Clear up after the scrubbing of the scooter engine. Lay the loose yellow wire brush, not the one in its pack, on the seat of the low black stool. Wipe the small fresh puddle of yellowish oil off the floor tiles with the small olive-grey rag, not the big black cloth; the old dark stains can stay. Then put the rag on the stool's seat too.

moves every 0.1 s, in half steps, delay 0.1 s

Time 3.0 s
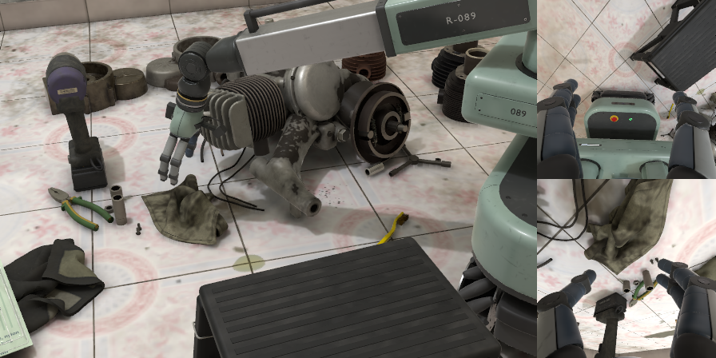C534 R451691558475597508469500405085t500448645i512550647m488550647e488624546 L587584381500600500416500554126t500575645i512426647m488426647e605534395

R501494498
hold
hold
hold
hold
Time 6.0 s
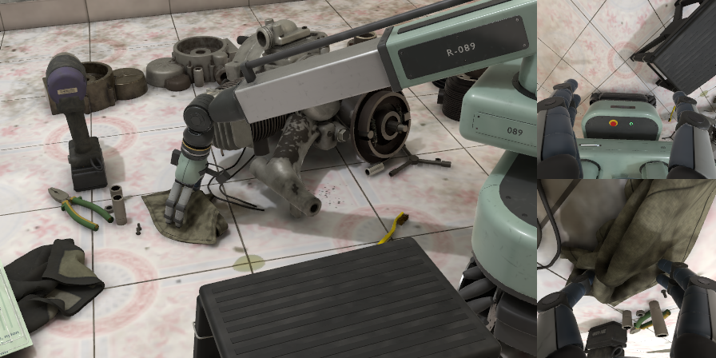C534 R450718558475597508469500405085t500448645i512550647m488550647e487649546 L587593381500600500416500554126t500575645i512426647m488426647e605543395

R500512500t500508500i500494500m500494500
Rt500514500i500488500m500488500
Ri500488500m500488500
R501504498t500509500i500488500m500488500
Ri500488500m500488500
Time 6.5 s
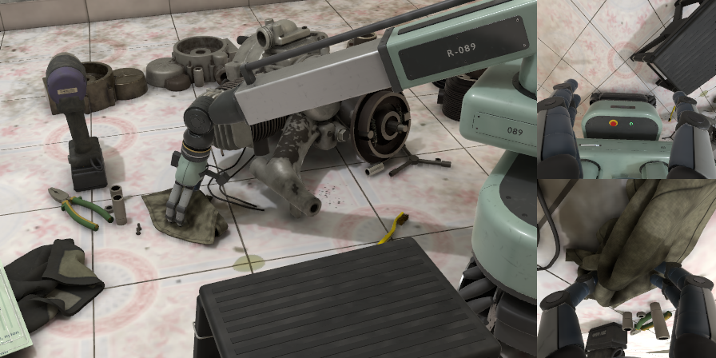C534 R450719559475597508469500405065t500458645i512540647m488540647e487650546 L587593381500600500416500554126t500575645i512426647m488426647e605543395

Rt500511500i500488500m500488500
Rt500512500i500488500m500488500
Rt500512500i500488500m500488500
Rt500512500i500487500m500488500
Rt500512500i500487500m500488500
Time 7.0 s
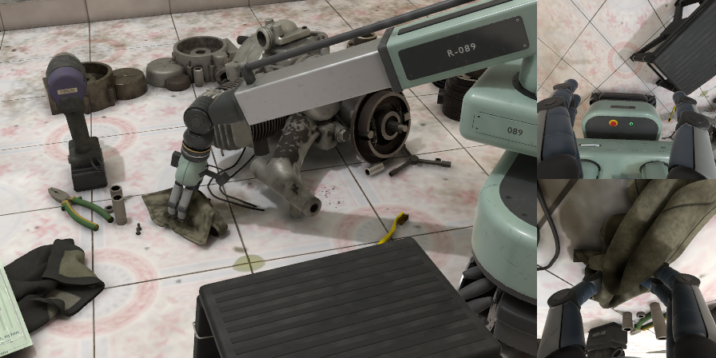C534 R450719559475597509469501405038t500468645i512525647m488522647e487650546 L587593381500600500416500554126t500575645i512426647m488426647e605543395

Rt500499500i500492500m500494500
Ri500493500m500495500
Rt500507498i500495498m500495498
Rt500520495i500488495m500488495
Rt500529489i500481491m500481491
